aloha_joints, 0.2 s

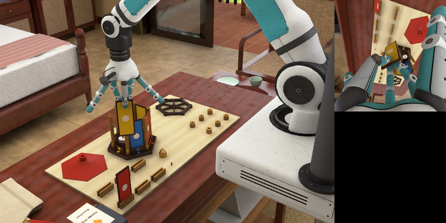R joints -6 29 102 0 49 46, 579 56 287, 0 0 -100, 77 -64 0, 5, tips 0 -9 147, 109 -36 133, 7 9 147, -7 8 147, -109 -36 133. Torso joints 759. Base. Camera -240 844 875, 56 -68 -49, -78 -62 -4
[-0.104, 0.515, 1.773, 0.000, 0.864, 0.797, 0.03, 0.000, -0.009, 0.147, 0.109, -0.036, 0.133, 0.007, 0.009, 0.147, -0.007, 0.008, 0.147, -0.109, -0.036, 0.133, 0.759, 0.000, 0.000, 0.000]

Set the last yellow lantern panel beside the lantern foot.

[-0.083, 0.546, 1.694, -0.002, 0.910, 0.934, 0.00, 0.000, -0.007, 0.145, 0.109, -0.036, 0.133, 0.005, 0.007, 0.146, -0.005, 0.006, 0.146, -0.109, -0.036, 0.133, 0.759, 0.000, 0.000, 0.000]
